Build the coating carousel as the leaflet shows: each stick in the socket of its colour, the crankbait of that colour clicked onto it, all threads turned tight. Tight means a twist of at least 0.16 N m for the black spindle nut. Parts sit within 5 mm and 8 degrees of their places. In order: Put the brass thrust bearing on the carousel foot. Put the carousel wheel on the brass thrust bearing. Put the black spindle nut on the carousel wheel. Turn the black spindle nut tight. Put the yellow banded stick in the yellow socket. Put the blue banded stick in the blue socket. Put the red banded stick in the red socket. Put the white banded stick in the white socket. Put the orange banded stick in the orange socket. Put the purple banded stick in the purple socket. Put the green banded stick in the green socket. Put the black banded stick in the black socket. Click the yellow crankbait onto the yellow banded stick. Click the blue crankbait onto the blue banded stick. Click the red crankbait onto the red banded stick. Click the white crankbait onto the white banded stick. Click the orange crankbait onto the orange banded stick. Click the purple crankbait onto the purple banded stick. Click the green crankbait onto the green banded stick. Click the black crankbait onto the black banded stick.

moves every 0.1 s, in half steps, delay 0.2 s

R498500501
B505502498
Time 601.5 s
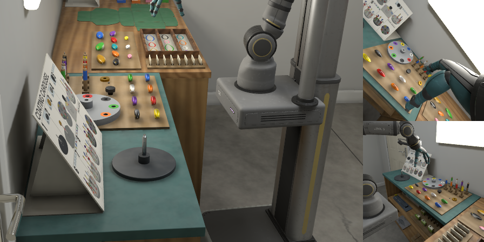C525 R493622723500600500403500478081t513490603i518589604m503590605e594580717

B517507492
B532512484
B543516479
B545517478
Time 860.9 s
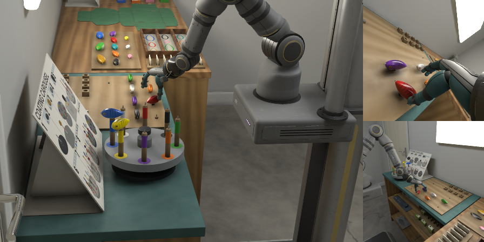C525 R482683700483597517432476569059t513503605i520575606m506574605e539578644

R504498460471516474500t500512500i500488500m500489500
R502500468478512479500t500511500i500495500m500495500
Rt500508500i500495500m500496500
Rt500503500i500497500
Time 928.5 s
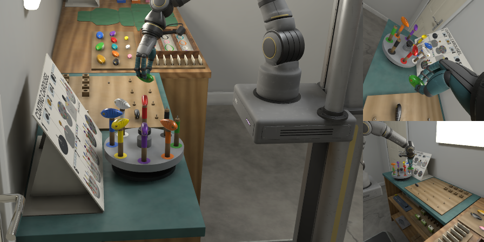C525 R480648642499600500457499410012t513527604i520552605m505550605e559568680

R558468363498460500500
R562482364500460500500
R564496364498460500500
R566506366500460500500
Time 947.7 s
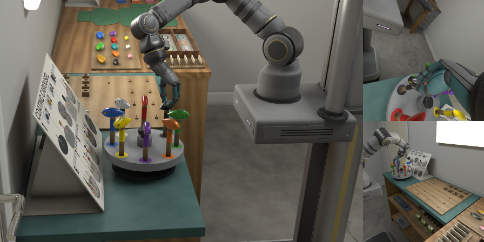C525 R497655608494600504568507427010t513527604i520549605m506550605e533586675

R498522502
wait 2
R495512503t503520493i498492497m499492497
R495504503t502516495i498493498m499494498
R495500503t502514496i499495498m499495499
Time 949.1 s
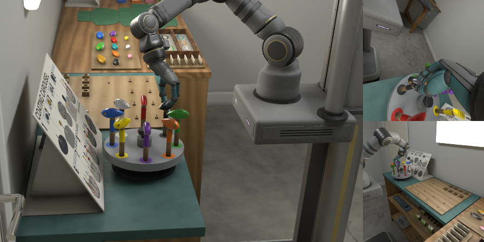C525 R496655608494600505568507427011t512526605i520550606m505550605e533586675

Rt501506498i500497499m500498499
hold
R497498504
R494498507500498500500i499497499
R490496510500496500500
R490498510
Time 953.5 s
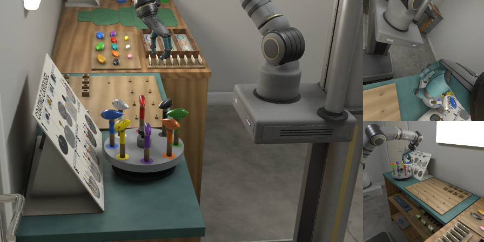C525 R488638656494600504570507429030t512518605i520561606m505560605e545583691

hold
hold
hold
hold
R500500498
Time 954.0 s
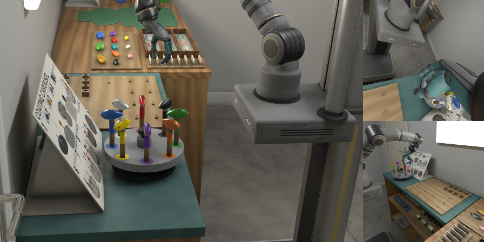C525 R489639656494600504570507429030t512518605i520561606m505560605e545583691

hold
hold
hold
hold
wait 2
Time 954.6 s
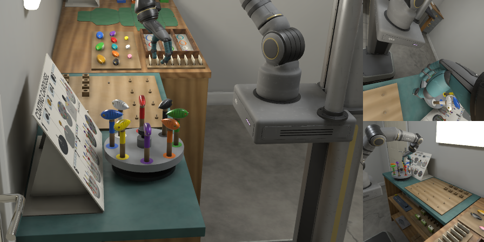C525 R489639656494600504570507429030t512518605i520561606m505560605e545583691

hold
hold
hold
hold
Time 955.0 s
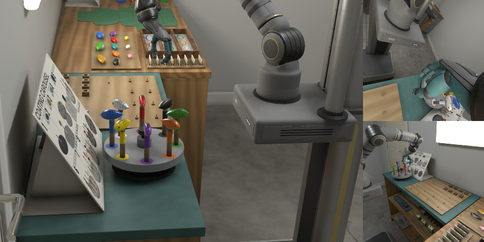C525 R489639656494600504570507429030t512518605i520561606m505560605e545583691

done
